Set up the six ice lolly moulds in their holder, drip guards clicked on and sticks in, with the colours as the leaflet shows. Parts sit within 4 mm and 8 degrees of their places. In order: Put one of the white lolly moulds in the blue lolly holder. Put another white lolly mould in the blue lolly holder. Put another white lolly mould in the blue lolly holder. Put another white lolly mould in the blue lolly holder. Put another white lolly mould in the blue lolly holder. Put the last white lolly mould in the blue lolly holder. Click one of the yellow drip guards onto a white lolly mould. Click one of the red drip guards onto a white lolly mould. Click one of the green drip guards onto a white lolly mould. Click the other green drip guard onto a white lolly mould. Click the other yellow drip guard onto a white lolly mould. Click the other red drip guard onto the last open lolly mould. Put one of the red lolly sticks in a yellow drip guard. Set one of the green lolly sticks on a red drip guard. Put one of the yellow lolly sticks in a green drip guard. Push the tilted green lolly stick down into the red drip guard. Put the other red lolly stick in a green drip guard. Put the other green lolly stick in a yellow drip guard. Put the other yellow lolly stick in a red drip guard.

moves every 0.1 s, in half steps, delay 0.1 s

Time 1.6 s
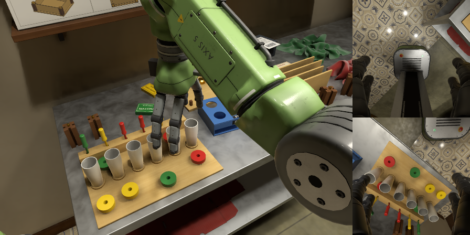C540 R497584348501600500461500408126t518426647i518574647m482574647r482426647e539549289 L450584266500600500539500592126t518574647i518426647m482426647r482574647e494542206

hold
hold
hold
hold
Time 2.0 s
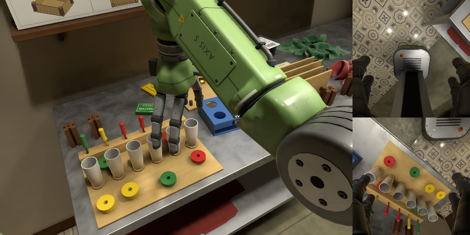C540 R497584348500600500461500408126t518426647i518574647m482574647r482426647e539549289 L450584266500600500539500592126t518574647i518426647m482426647r482574647e494542206

hold
hold
hold
R504500501500506500500t500502500i500498500m500498500r500502500
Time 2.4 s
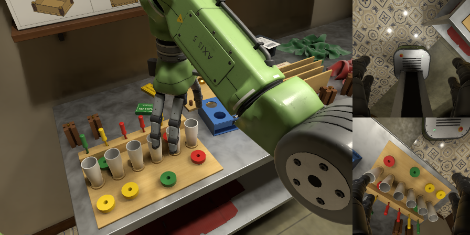C540 R497584348500600500461500408126t518426647i518574647m482574647r482426647e538549289 L450584266500600500539500592126t518574647i518426647m482426647r482574647e494542206

R503502507500510500500t500508500i500492500m500492500r500508500
R504504513500512500500t500512500i500488500m500488500r500512500
R504502515500514500500t500511500i500489500m500489500r500511500e496500510
R505504517500514500500t500508499i500489499m500489499r500511499e496498510
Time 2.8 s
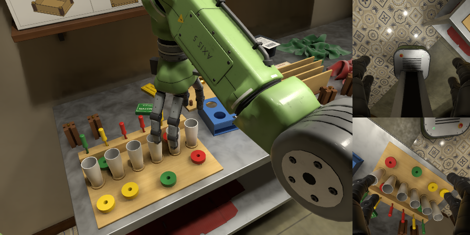C540 R497585350500600499454500411111t518436647i518563647m482563647r482437647e538549291 L450584266500600500539500592126t518574647i518426647m482426647r482574647e494542206

R507502521502512500500t500506500i500489500m500489500r500511500e494498513
R508504526502512500500t500505500i500489500m500489500r500511500e494498515
R508504528502512500500t500506500i500488500m500488500r500512500e493496517
R508504528500514500500t500507500i500489500m500489500r500511500e494492515 Le500502500
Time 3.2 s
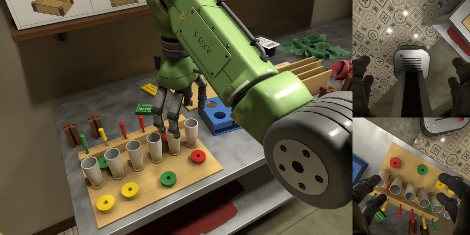C540 R498586355500600500446500416090t518444647i518550647m482550647r482450647e537549293 L450584266500600500539500592126t518574647i518426647m482426647r482574647e494542206

R508504528500514500500t500508500i500489500m500489500r500511500e494492515 Le500504500
R507502530502512500500t500509500i500488500m500488500r500512500
R509504530502512500500t500509500i500488500m500488500r500512500
R509504530502512500500t500509500i500488500m500488500r500512500
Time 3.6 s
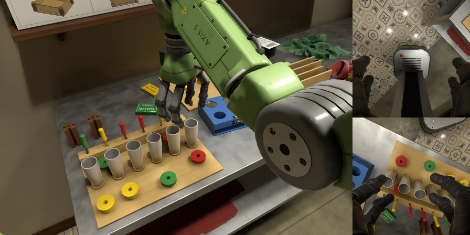C540 R500587362501600499438500422065t518455647i518536647m482536647r482464647e535548297 L450584266500600500539500592126t518574647i518426647m482426647r482574647e494542206

R508504528502512500500t500510500i500494500m500494500r500506500
R508506528502514500500t500512500i500494500m500494500r500506500
R508508528500514500500t500512500i500496500m500496500r500504500
R508510528500512500500t500502500i500494499m500494499r500506499
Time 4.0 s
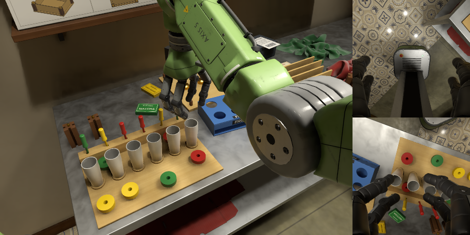C540 R501589369500600500430500428043t518468647i518527647m482527647r482473647e533549302 L450584266500600500539500592126t518574647i518426647m482426647r482574647e494542206

R508512528502512500500t500510497i500482495m500482495r500518495
R506514525502512500500t500504500i500499500m500499500r500501500
R506516523502514500500t500509498i500492498m500492498r500508498
R507520519502514500500t500499501i500508502m500508502r500492502
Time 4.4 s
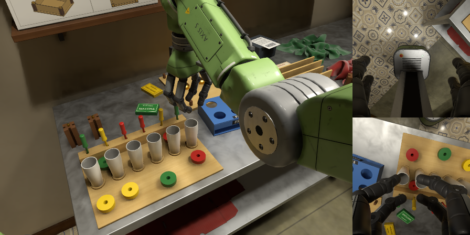C540 R503592375501600500424500435025t518477646i518518645m482518645r482482645e532550307 L450584266500600500539500592126t518574647i518426647m482426647r482574647e494542206

R505522517502512502500
R505524517502512502500
R506524515500512500500
R504526511500512500500
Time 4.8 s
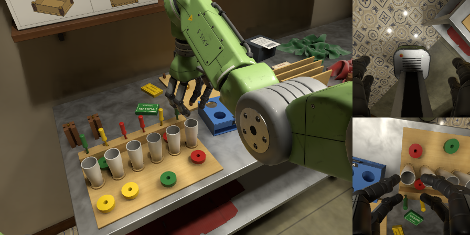C540 R504598379500600500418500442031t518476646i518523646m482523646r482477646e532553310 L450584266500600500539500592126t518574647i518426647m482426647r482574647e494542206

R503526507502514500500i500501500
R501524504502514500500m500501500r500499500
R502522502502512500500
R502518500500508500500
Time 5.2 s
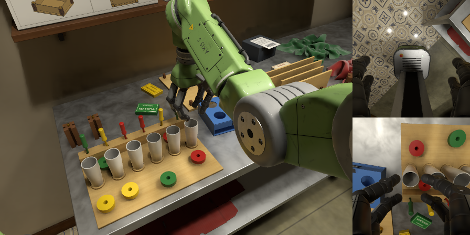C540 R504604381500600500413500451032t518476646i518524646m482524646r482476646e532556311 L450584266500600500539500592126t518574647i518426647m482426647r482574647e494542206

R504514501500506500500
R502510500
R500508500
hold
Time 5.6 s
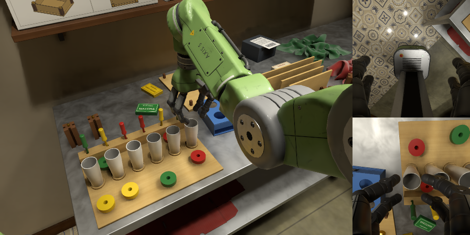C540 R504607382500600500411500454032t518476646i518524646m482525646r482475646e532557311 L450584266500600500539500592126t518574647i518426647m482426647r482574647e494542206

R502500498
hold
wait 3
R501496496
hold
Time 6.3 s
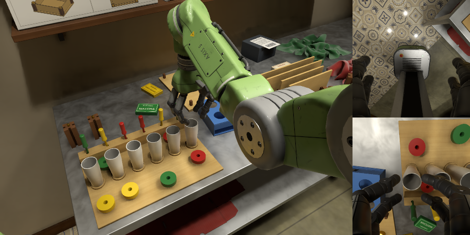C540 R504607382500600500411500454032t518476646i518524646m482525646r482475646e532558311 L450584266500600500539500592126t518574647i518426647m482426647r482574647e494542206

hold
R503498496
hold
hold
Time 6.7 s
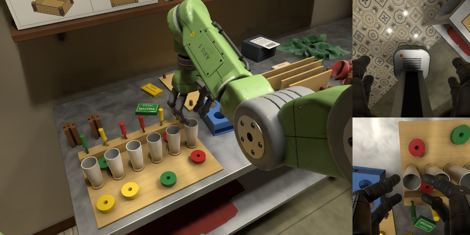C540 R504607382500600500411500454032t518476646i518524646m482525646r482475646e532558311 L450584266500600500539500592126t518574647i518426647m482426647r482574647e494542206

R498518498
R498538500
R500540500
R500532498t500502500i500498500m500498500r500502500
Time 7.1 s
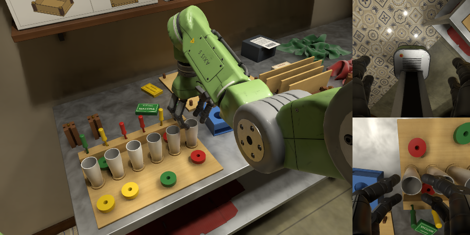C540 R504613382500600499411500454032t518476646i518524646m482525646r482475646e532559311 L450584266500600500539500592126t518574647i518426647m482426647r482574647e494542206

R501520496t500504500i500495500m500495500r500505500
R501508496t500504500
Rt500504500i500495500m500495500r500505500
Rt500504500i500495500m500495500r500505500
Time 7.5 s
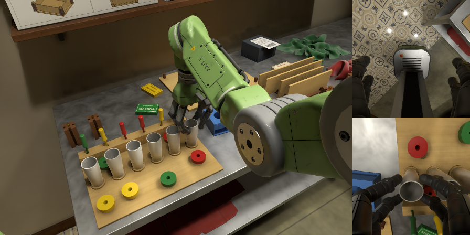C540 R504617382500600500411500454024t518479646i518520646m482520646r482480646e532561311 L450584266500600500539500592126t518574647i518426647m482426647r482574647e494542206

Rt500504500
R500496498t500504499i500493498m500493498r500507498
R500472498t500513494i500480491m500480491r500520491
R504444501500502500500t500520491i500471485m500471485r500529485
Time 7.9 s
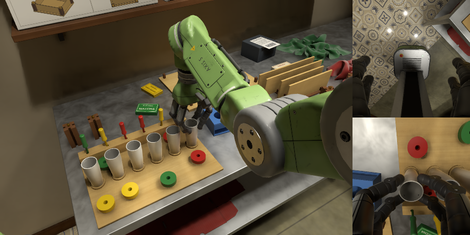C540 R504616382500600500411500454018t518483646i518517646m482517646r482483646e532561310 L450584266500600500539500592126t518574647i518426647m482426647r482574647e494542206

R515420508500504500500t500517492i500475488m500475488r500526487
R529410523500506500500t500515493i500477489m500478489r500524488
R550424544500506500500m500479490r500523489
R569446562500506500500t499514494i500478490
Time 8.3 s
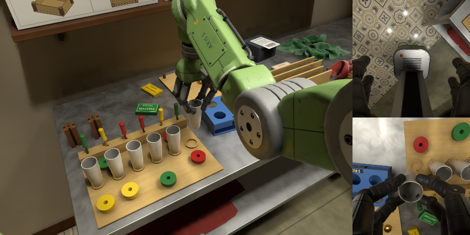C540 R508599386500600501410500457014t519485645i518515645m482515645r482484645e532556313 L450584266500600500539500592126t518574647i518426647m482426647r482574647e494542206

R578466571500506500500
R581478574500506498500
R583490574500506498500
R582496572500506500500
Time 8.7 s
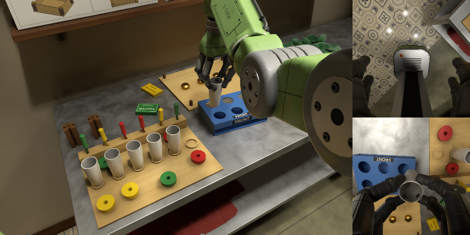C540 R525593401500600500408500461014t519485645i518515645m482515645r482484645e535549325 L450584266500600500539500592126t518574647i518426647m482426647r482574647e494542206

R582500572502506500500
R582504572502506498500
R580514572502506498500
R574526569504506499500
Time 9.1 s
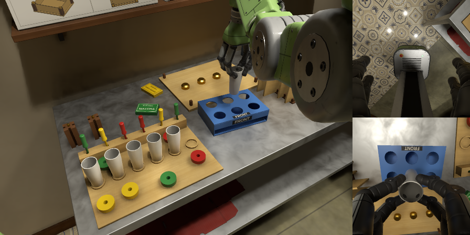C540 R542594417500600499406499465014t519485645i518515645m482515645r482484645e541543340 L450584266500600500539500592126t518574647i518426647m482426647r482574647e494542206

R555538547504504501500
R530542525504504501500
R511526508
R502508500
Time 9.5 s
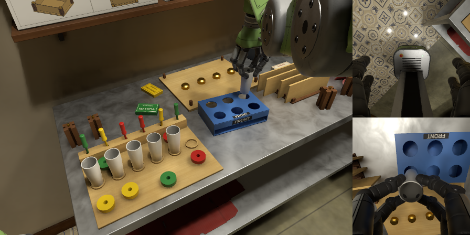C540 R552603427499600499405499468014t519485645i518515645m482515645r482484645e547538350 L450584266500600500539500592126t518574647i518426647m482426647r482574647e494542206

hold
hold
R500510498
R500524498
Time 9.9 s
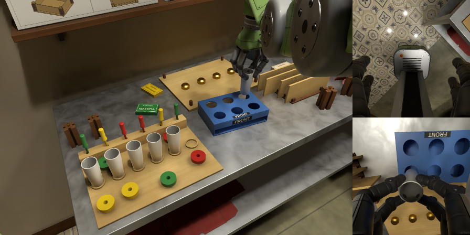C540 R552603427500600500405500468014t519485645i518515645m482515645r482484645e547538349 L450584266500600500539500592126t518574647i518426647m482426647r482574647e494542206

R500540498
R500548498
R499548496
R501540496t499511496i500483493m500484494r500517493
